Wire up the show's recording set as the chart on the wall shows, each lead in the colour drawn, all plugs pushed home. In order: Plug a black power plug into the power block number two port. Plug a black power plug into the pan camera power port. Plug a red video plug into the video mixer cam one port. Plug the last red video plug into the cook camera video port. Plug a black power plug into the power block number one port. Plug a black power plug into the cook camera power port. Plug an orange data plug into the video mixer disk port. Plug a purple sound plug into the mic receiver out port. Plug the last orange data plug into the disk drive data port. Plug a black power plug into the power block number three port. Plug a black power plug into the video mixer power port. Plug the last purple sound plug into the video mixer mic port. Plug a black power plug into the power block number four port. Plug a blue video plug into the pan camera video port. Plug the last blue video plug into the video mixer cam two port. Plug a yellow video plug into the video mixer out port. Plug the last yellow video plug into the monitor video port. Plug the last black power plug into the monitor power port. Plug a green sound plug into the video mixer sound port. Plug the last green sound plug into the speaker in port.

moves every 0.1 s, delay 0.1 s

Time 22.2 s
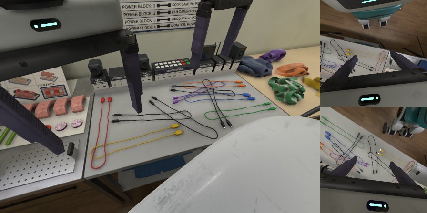C546 R544546338500600500419500442128e608497302 L481549282500600500419500441128e419497242 E464546

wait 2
L499500501500498499500
L498500502501496497500e493507500
L497501503502494495500
L495501504502491494500e485516499
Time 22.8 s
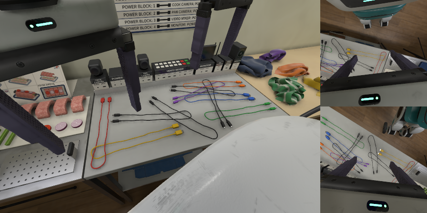C546 R544546338500600500419500442128e608497302 L480549283503600501422503438128e418498242 E464546

L493501505502488492500e482522499
L490502507502485490500e479526497
L487502509502482489500e477529494
L484503509502479488500e476533492
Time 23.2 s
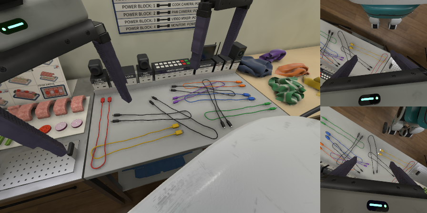C546 R544546338500600500419500442128e608497302 L476550286515599506437515424128e410507241 E464546

L480505510501476487500e474537488
L475507511500473485500e474541484
L470509511500470485500e475543479
L465512510499467485500e478545476
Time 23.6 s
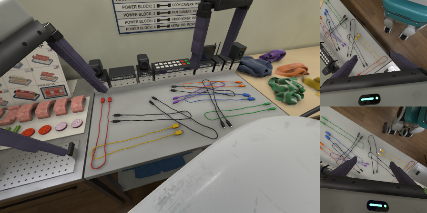C546 R544546338500600500419500442128e608497302 L467553290532593517475525407128e398523236 E464546

Re500499499 L460515508498465485500e480546471
L455518505497462485500e482545464
L450521501496461486500e486542461
L447524497495460487500e490539458
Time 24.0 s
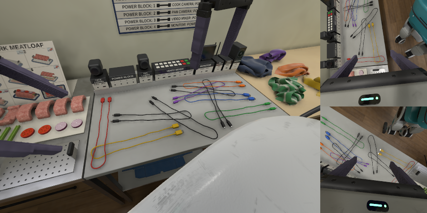C546 R544546338500600500419500442128e608497302 L448559293539586534534521408128e389543222 E464546

L444527492494459488500e493535454
L443529487494459489500e496528452
L443529481494460491500e499524451
L444528476494461493500e502518454
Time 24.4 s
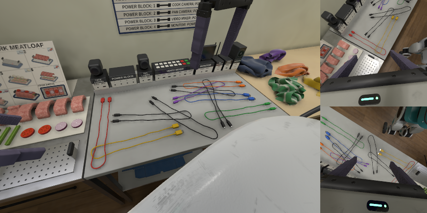C546 R544546338500600500419500442128e608497302 L424571289528583548584503445128e386559202 E464546

L446525472494462494500e504512455
L450522470495464496500e505506457
L454520468495467498500e505500460
L458516467496470500500e506498465
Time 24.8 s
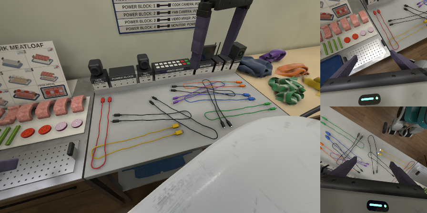C546 R544546338500600500419500442128e608497302 L400582277506585552600493499128e387565181 E464546

L463512469497473501500e506495469
L468508471497476502500e505492473
L473505474498479503500e504490478
L478503478498483503500e503490482
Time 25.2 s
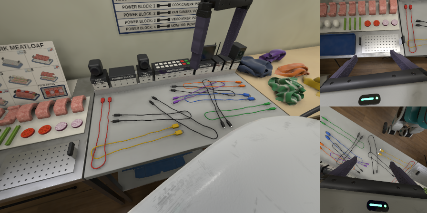C546 R544546338500600500419500442128e608497302 L384587264485587547592495538128e389563167 E464546

L482502481499486503500e503491486
L486500485499489502500
L491500490499493502500
L494499494500496502500
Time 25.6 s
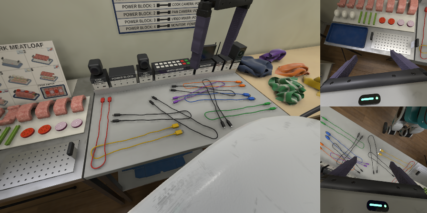C546 R544546338500600500419500442128e608497302 L377587256473587542583499556128e390558160 E464546

L498500497500498501500
hold
hold
hold
R500500500500501500500
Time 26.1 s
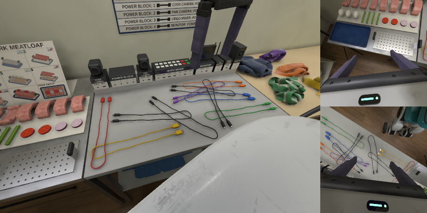C546 R544546338500600500419500442128e608497302 L376587255471586541582500558128e391557158 E464546

R501501501500503500500
R502503503501506500500
R504505504501509501500
R505506505501512501500e506509502
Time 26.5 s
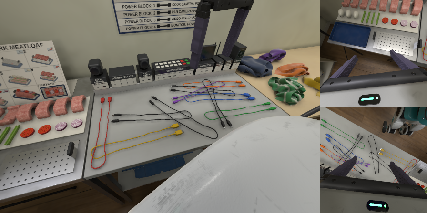C546 R545547339500600501415500447128e608497302 L376587255471587541582500558128e391557158 E464546

R505507506502514501500e505510503
R505509508502517501500e506510502
R506511508502520501500e506510501
R507512509502522501500e507513502
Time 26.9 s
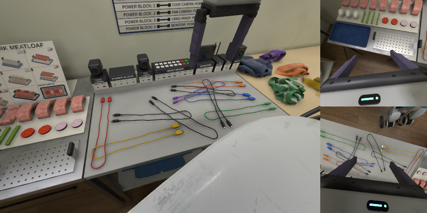C546 R547551342498600503405500469128e611501303 L376587255471587541582500558128e391557158 E464546

R507513510502524502500e507515502
R506515510503526503500e508516501
R506516510503528503500e508517502
R505516510502529503500e507518503
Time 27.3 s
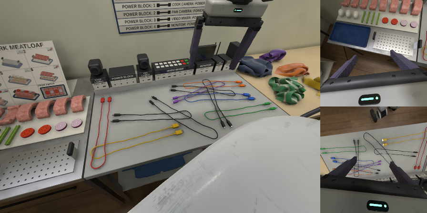C546 R550557346497600508400497507128e614508303 L376587255471587541582500558128e391557158 E464546

R504517510502530504500
R502518510503531505500
R501519510503532506500e506523503
R499519510502533506500e505523504
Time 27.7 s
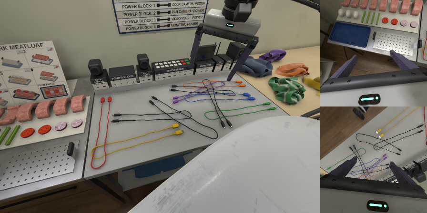C546 R552565350495599513415489551128e617516304 L376587255471587541582500558128e391557158 E464546

R497519509502533507500
R494519509502533508500
R492518508502532509500
R491517507502532509500
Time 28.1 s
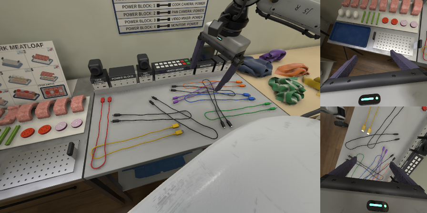C546 R550573355492598519452479585128e618526306 L376587255471587541582500558128e391557158 E464546

R489516507502531510500
R487515506501530511500
R485514505500529512500e496523506
R483512505500528512500e496521505
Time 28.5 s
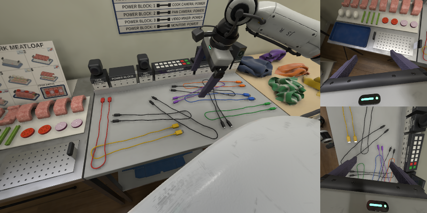C546 R545580357488596526499474596128e618537308 L376587255471587541582500558128e391557158 E464546

R482510504501526512500e494520505
R482509503500525512500e494519505
R482508502499523512500e493518505
R482506502499521512500
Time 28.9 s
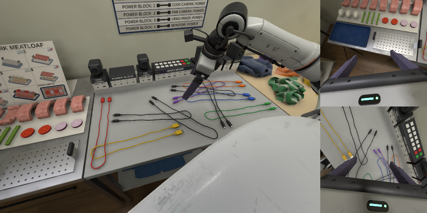C546 R537584359482593532541477588128e616545310 L376587255471586541582500558128e391557158 E464546

R482504501499519512500
R483504501499517511500
R484503500499515510500
R485502500499513509500
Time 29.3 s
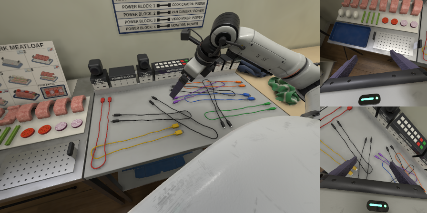C546 R529587360476590537567488573128e613552312 L376587255471587541582500558128e391557158 E464546

R487501500499511508500e494506503
R490500499499509507500
R492500499499507506500
R494501500499505504500
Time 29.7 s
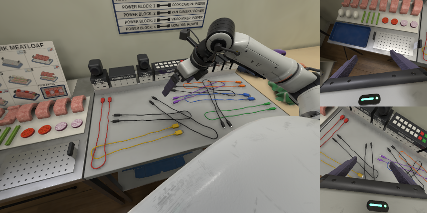C546 R524587359472587540579497561128e610556313 L376587255471587541582500558128e391557158 E464546

R496501500500503502500
R498500500500502501500
hold
hold
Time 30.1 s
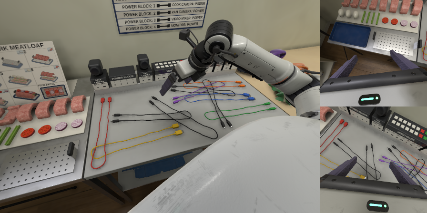C546 R523587359471587541582500558128e609558314 L376587255471587541582500558128e391557158 E464546

hold
B498500497
B494500489
B488500478
B482501467
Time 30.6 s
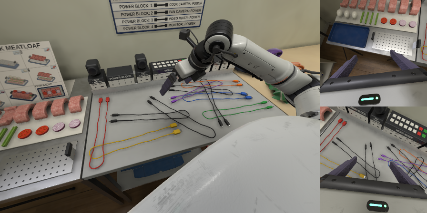C546 R523587359471587541582500558128e608558315 L376587255471587541582500558128e391557158 E464546

R502499499 L501499500 B477501457
B472501448
L501500501 B467501440
B464502434
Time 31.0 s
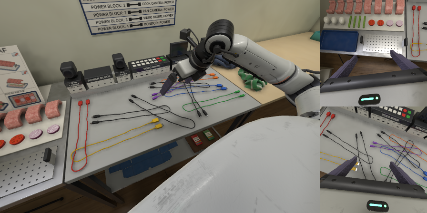C546 R523587359471587541582500558128e606557317 L376587255471587541582500558128e391557157 E464546

R501500499 B461503429
B459503425
R501500500 L500500500 B458503422
R501500500 B458503422
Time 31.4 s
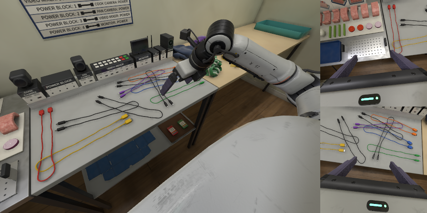C546 R523587359471587541582500558128e605557318 L376587256471587541582500558128e391558157 E464546

B459503423
B460503426
B462503430
B465502436
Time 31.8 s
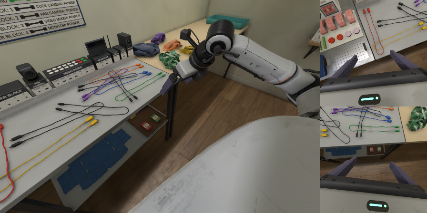C546 R523587359471587541582500558128e606557317 L376587256471587540582500558128e391558158 E464546

B470502443
L499500500 B474501451
B479501460
R499500500 B484500471
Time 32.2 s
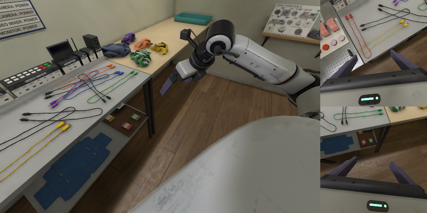C546 R523587359471587541582500558128e608557316 L376587256471587541582500558128e391558158 E464546

B490500481
R498501501 L499501500 B496500491
L499501499 B505500493
B515500486
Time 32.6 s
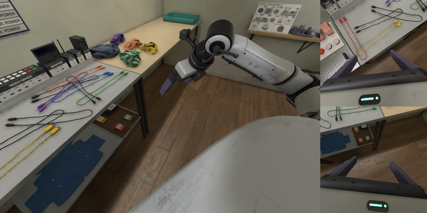C546 R523587360471587541582500558128e609558314 L376587255471586541582500558128e391557159 E464546

B527499474
B538499463
R500501501 L500500503 B547498453
B554497445
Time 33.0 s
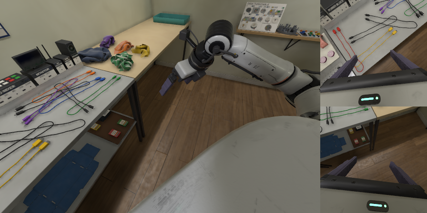C546 R523587360471587541582500558128e609558314 L376587255471586541582500558128e393557154 E464546

R501501501 B559497440
B563497437
B565496435
B564496435
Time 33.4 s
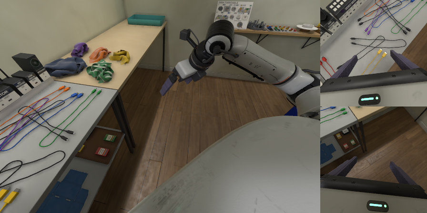C546 R523587360471586541582500558128e609557313 L376587256471587541582500558128e394557153 E464546

L501500501 B560496438
B555497444
B549497451
L500499499 B541498459
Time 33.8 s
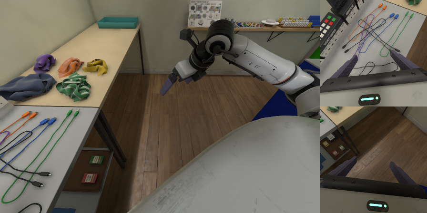C546 R523587359471587541582500558128e610557313 L376587256471587540582500558128e393558154 E464546

B531499469
B519500480
R500498498 B508500492
R499499498 L500499497 B502500503
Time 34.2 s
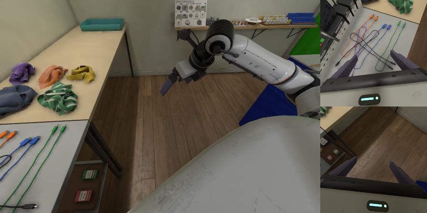C546 R523587359471587541582500558128e610557313 L376587255471587540582500558128e391557158 E464546

B501500513
L500500500 B503500522
R499500501 B506500532
L499501500 B508501541
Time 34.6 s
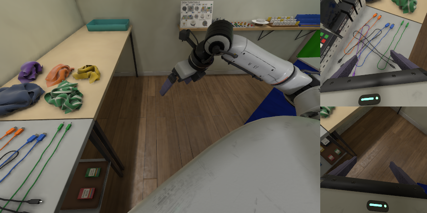C546 R523587359471587541582500558128e610558312 L376587255471587541582500558128e390557160 E464546

L499501499 B510501549
R499499500 B511500556
R499499500500499500500 B511500562
R499500500 L500500500 B512501568
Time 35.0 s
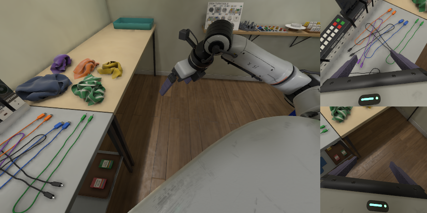C546 R523587360471587541582500558128e612558311 L376587255471586541582500558128e390557160 E464546

L500500499 B513501573
L499500499 B513501576
B513501578
R500500500 L500500499500499500500 B514501579
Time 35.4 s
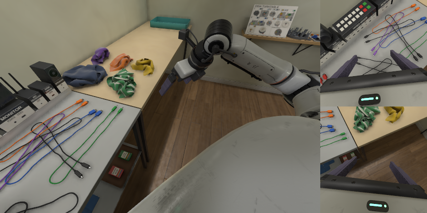C546 R522587359471587540581500558128e612558311 L376587255471586541582500558128e390556160 E464546

B514501579
L500500500 B514501578
B513501576
B513501572
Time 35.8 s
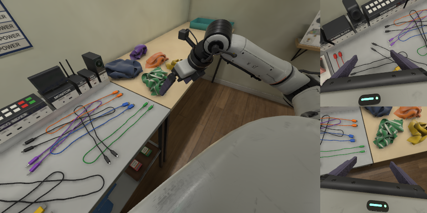C546 R522587360471587540581500558128e612558311 L376587255471586541581500558128e390556160 E464546

B512501567
B511500561
B509500554
L501500500 B508500547
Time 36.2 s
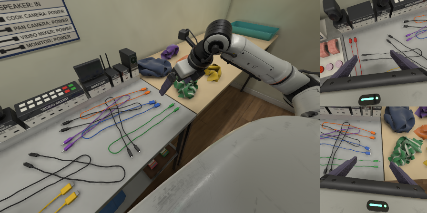C546 R522587360471587540581500558128e611558312 L376587255471586541581500558128e390556159 E464546

R501500500 B507501539
R501500500 L500500501 B505501530
L500500501 B503500520
B502500510
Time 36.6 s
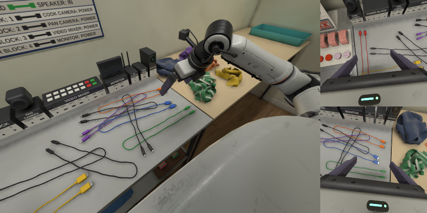C546 R523587359471587540581500558128e610558313 L376587255471586541581500558128e391556158 E464546

R502500500 L501500501500501500500
R501500500 L500500501
hold
R500500500500501500500
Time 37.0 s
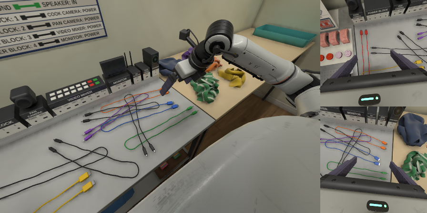C546 R523587359471587540581500558128e609558314 L376587255471586541582500558128e391557158 E464546

hold
hold
hold
E502498
E518484
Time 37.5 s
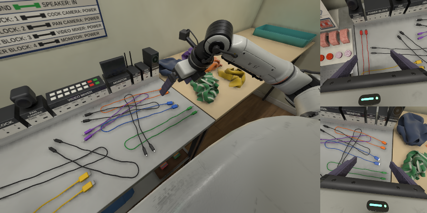C546 R523587359471587541582500558128e609558314 L376587255471586541582500558128e391557158 E464546

E547459
E580431
E604410
E612404
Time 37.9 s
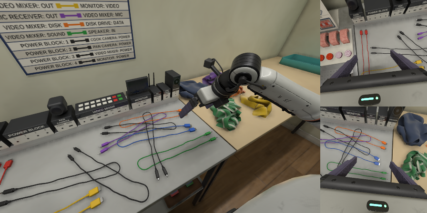C535 R551592351481587546592500539128e625562288 L385591281481586546592500539128e378561183 E477535

E599415
E570440
hold
hold
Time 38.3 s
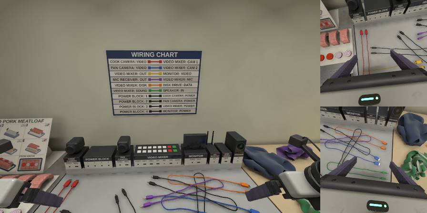C516 R595600323500587550600500500128e640570236 L415600322500586550600500500128e371569234 E500516

hold
hold
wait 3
E500511
E500536
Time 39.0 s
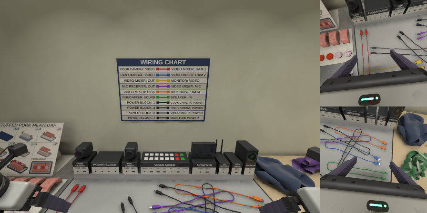C514 R598600321501587550600500497128e640571232 L418600325502586550600500497128e372570239 E501514

E500568
E499593
E499600
E499586
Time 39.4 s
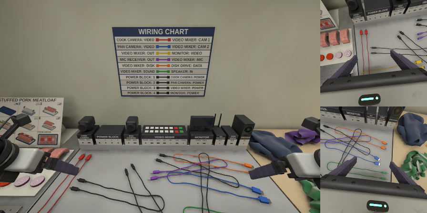C527 R598595320502587550600500497128e640565232 L419595326502586550600500497128e372564239 E501527

E500555
hold
hold
hold
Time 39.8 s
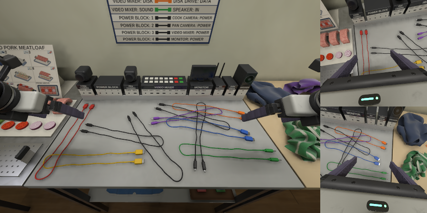C544 R599588322502587550600500496128e640559233 L419588328502586550600500496128e371557241 E501544

hold
hold
hold
R500500500500500500460 L508504503500498500500
R500500500500500500460 L517509507500495500500
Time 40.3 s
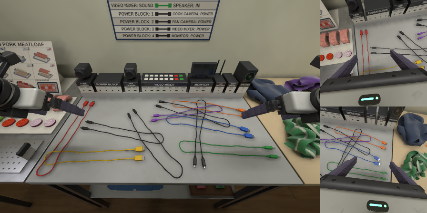C545 R599588322502587550600500496128e640558233 L419588328502586550600500497128e371557242 E501545

R500501500500500500460 L529514513500491500500
L539518517500488500460
R500500500500500500460 L545520518500487500460e536522551
R500500500500500500460 L546520518500487500460e533507547
